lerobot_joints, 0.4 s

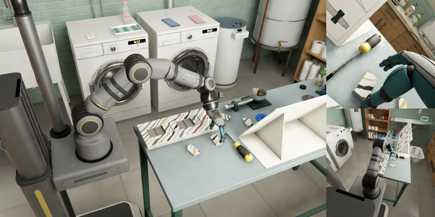R joints -2 44 -2 78 -40 64 108, 565 -102 45, 0 0 -100, 5 -100 0, 74, tips 12 -4 105, 18 83 106, 3 83 105. Torso joints 537. Base. Camera 58 -805 823, 28 74 -61, 94 -35 -1
{"j1.pos": -2.0, "j2.pos": 43.7, "j3.pos": -2.2, "j4.pos": 77.6, "j5.pos": -40.5, "j6.pos": 63.8, "j7.pos": 107.5, "grip.pos": 92, "thumb_x.pos": 12.4, "thumb_y.pos": -4.1, "thumb_z.pos": 104.6, "index_x.pos": 17.9, "index_y.pos": 83.0, "index_z.pos": 105.7, "middle_x.pos": 3.1, "middle_y.pos": 82.8, "middle_z.pos": 104.9, "t1.pos": 537.4, "forward.pos": 0.0, "left.pos": 0.0, "turn_left.pos": 0.0}

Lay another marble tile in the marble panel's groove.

{"j1.pos": -2.4, "j2.pos": 46.9, "j3.pos": -2.9, "j4.pos": 77.9, "j5.pos": -41.0, "j6.pos": 61.0, "j7.pos": 109.8, "grip.pos": 73, "thumb_x.pos": 12.6, "thumb_y.pos": 4.8, "thumb_z.pos": 104.6, "index_x.pos": 17.8, "index_y.pos": 77.6, "index_z.pos": 105.8, "middle_x.pos": 3.1, "middle_y.pos": 73.3, "middle_z.pos": 105.0, "t1.pos": 537.4, "forward.pos": 0.0, "left.pos": 0.0, "turn_left.pos": 0.0}
